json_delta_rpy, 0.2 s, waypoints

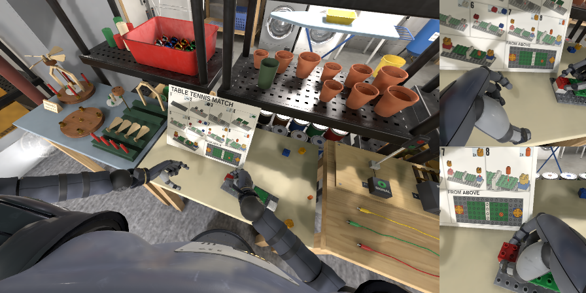R 400 33 805, 21 58 -79, 94 -34 1, 16, tips 17 25 124, 16 68 125, 7 45 63, -10 43 56, -22 42 51. L 347 227 835, -2 -75 -66, -100 3 0, 52, tips 15 -1 124, 15 -93 125, 6 -44 74, -10 -40 66, -22 -39 59. Camera 121 16 1455, 55 12 -83, 22 -98 0

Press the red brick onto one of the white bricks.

{"right": {"position": {"x": 0.1, "y": 0.1, "z": 1.9}, "rotation": {"roll": -0.2, "pitch": 0.2, "yaw": -0.3}, "grip": 0.20, "thumb": {"thumb_x": 1.0, "thumb_y": -2.0, "thumb_z": 0.0}, "index": {"index_x": 0.0, "index_y": 3.0, "index_z": 0.0}, "middle": {"middle_x": 0.0, "middle_y": 0.1, "middle_z": 0.0}, "ring": {"ring_x": -0.2, "ring_y": 0.3, "ring_z": -0.1}, "little": {"little_x": 0.4, "little_y": 0.0, "little_z": -0.1}}, "left": {"position": {"x": -0.5, "y": -0.6, "z": 0.6}, "thumb": {"thumb_x": 0.7, "thumb_y": 0.1, "thumb_z": 0.0}, "index": {"index_x": 0.3, "index_y": 0.1, "index_z": 0.0}, "middle": {"middle_x": 0.0, "middle_y": 0.0, "middle_z": -0.4}, "ring": {"ring_x": -0.1, "ring_y": -0.1, "ring_z": 0.1}, "little": {"little_x": 0.2, "little_y": -0.1, "little_z": 0.0}}}
